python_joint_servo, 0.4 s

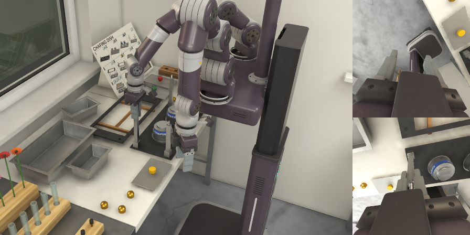R joints -45 50 28 63 0 39 45, 398 154 955, 0 -1 -100, 1 -100 1, 16. L joints 86 26 12 143 -10 -1 -35, 78 418 1020, 0 0 -100, 66 -75 0, 60. Torso joints 846. Base. Camera -262 1365 1861, 31 -77 -55, -92 -39 4
right.servo_j([-0.792, 0.876, 0.497, 1.092, -0.005, 0.684, 0.786])
right.gripper.move(0.016)
left.servo_j([1.496, 0.454, 0.211, 2.489, -0.170, -0.019, -0.602])
left.gripper.move(0.060)
torso.move(0.846)
base.move(0.000, 0.000, 0.000)

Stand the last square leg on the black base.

right.servo_j([-0.793, 0.901, 0.499, 1.078, -0.009, 0.671, 0.791])
right.gripper.move(0.009)
